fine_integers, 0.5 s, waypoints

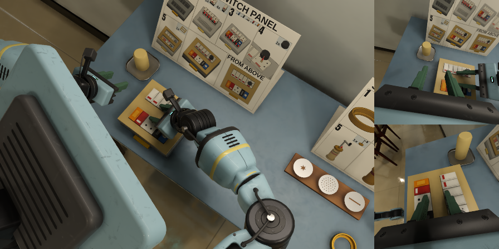R 518 58 72, 3 70 -71, 100 -4 0, 40. L 497 175 193, 66 -3 -75, -3 -100 1, 43. Base. Camera 247 -248 1082, 27 20 -94, 58 -82 -1
51767,5804,7229,-18069,-17366,-7413,3964,49704,17485,19337,29210,-415,11067,4307,0,0,0

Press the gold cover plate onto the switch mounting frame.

51737,5796,8378,-18040,-17467,-7620,109,49695,17481,19313,29211,-415,11068,4306,3,2,0
